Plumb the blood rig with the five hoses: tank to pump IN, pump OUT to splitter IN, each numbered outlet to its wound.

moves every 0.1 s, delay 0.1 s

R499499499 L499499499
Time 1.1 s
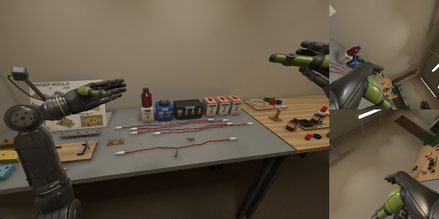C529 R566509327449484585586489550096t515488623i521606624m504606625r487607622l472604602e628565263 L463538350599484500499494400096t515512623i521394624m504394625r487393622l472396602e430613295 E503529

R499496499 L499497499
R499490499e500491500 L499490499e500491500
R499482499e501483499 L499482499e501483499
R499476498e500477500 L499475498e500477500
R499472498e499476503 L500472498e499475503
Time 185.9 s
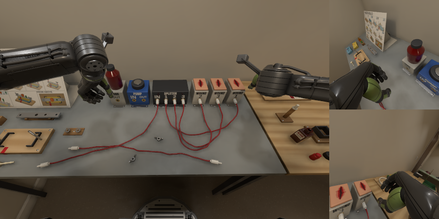C550 R592590361509588546575464555025t515527624i521567625m504567625r488567621l473569609e623539274 L444593347521596516595483475025t515473625i521434625m504433625r488433622l472431609e392544294 E500550

B499563500
B499565500
B499565500
B499564500
B499562499
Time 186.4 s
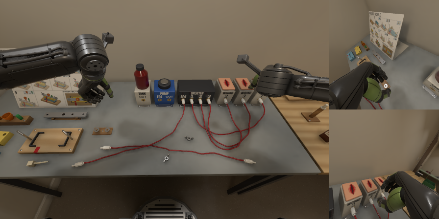C550 R593590361509588546575463555025t515527624i521567625m504567625r488567621l473569609e624539274 L444593347522596516595483475025t515473625i521434625m504433625r488433622l472431609e393544294 E500550

B499560499
B499556500
B499551500
B499546500
B499539500
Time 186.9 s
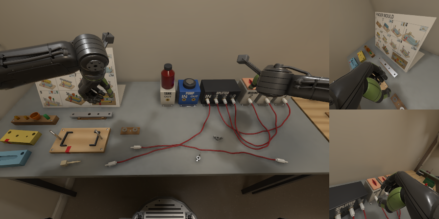C550 R593590361509588546575463555025t515527624i521567625m504567625r488567621l473569609e625539274 L445593347522596516595483475025t515473625i521434625m504433625r488433622l472431609e393544294 E500550

L503498499 B499532500
B500525500
B500518500
B500509500
hold
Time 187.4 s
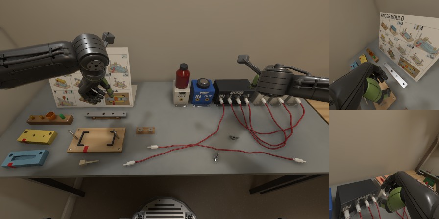C550 R593590361509588546575463555025t515527624i521567625m504567625r488567621l473569609e625539274 L445593347522596516595483475025t515473625i521434625m504433625r488433622l472431609e394543294 E500550

hold
R498500496500499500500 L500498500501501501500 B500500500
R489501494499497500500 L494499501502502502500
R478502490498495499500 L488499502503503503500
R468504485497493499500 L484498504504504505500
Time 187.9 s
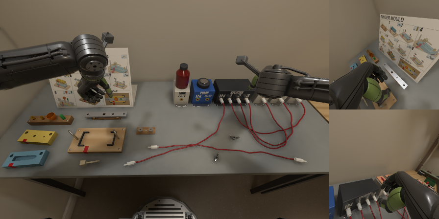C550 R589591360508589545573464558025t515527624i521567625m504567625r488567621l473569609e623539275 L443593347520596518595486473025t515473625i521434625m504433625r488433622l472431609e391544293 E500550

R461506480496490499500e492494511 L482497506504505506500
R458507477496489499500 L482498506505506507500
R455507476495488499500 L481498506506506507500
R455509476495488499500 L481497507506506507500
R454509476495488499500e481494523 L481498507506506507500
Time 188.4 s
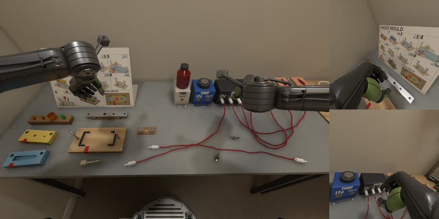C550 R570594350503592540561467572025t515527624i521567625m504567625r488567621l473569609e620537281 L434592351511596524593498464025t515473625i521434625m504433625r488433622l472431609e388544289 E500550

R455508477495488499500e476494525 L481498506505506507500
R455507477495488499500e476495525 L481497506505506507500
R455508477495488500500e471497526 L481498506506506508500
R455509476495488499500e468498527 L481498506506506508500
R455508476495488499500e465499526 L482498507506506507500
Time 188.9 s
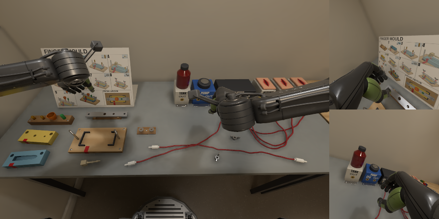C550 R545600337496595531542473586025t515527624i521567625m504567625r488567621l473569609e607535295 L423591356501594533587515454025t515473625i521434625m504433625r488433622l472431609e383545283 E500550

R455509477495488499500e462501525 L481497507506506507500
R454508477495488499500e461502524 L481497506505506507500
R455508477495488500500e459504520 L483498505505506506500
R455508477495489500500e458505518 L486499505505505506500
R456508477495488499500e457506515 L491498503504503504500
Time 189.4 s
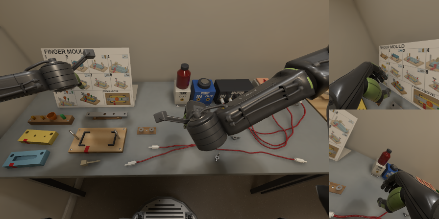C550 R519605324493597521521481596025t515527624i521567625m504567625r488567621l473569609e586535308 L412590360493590542578531446025t515473625i521434625m504433625r488433622l472431609e378547275 E500550

R456508477495488499500e457507512 L494498501502502502500
R456509477495488500500e458508509 L498498500501501501500
R455509476495488500500e458509507
R456509477495488499500e460509505
R457510478496488499500e460511502
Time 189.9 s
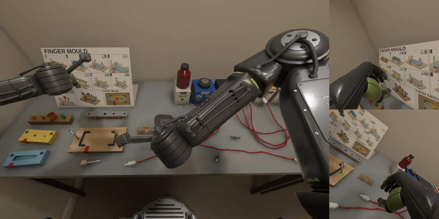C550 R494610312491599510499490599025t515527624i521567625m504567625r488567621l473569609e562539315 L409590362491588546575536445025t515473625i521434625m504433625r488433622l472431609e377548273 E500550

R461515480496489500500e468522502
R466520482496489500500e478540502
R473523486496490500500e487550500
R481524489497493500500e492547498
R489517493498496501500e497534497 L502498499
